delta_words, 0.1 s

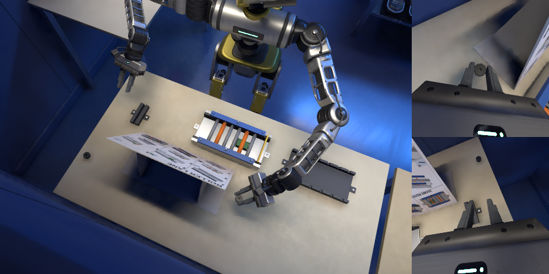R -317 978 637, -36 70 -61, -86 0 51, 30. L 133 1054 210, -70 69 -17, -23 1 97, 26. Base. Camera 1979, 1 92 40, 100 -1 0

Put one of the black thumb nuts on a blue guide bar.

R right 0 L right 30 up 24 away 31 cw 3 close 26 B500500500
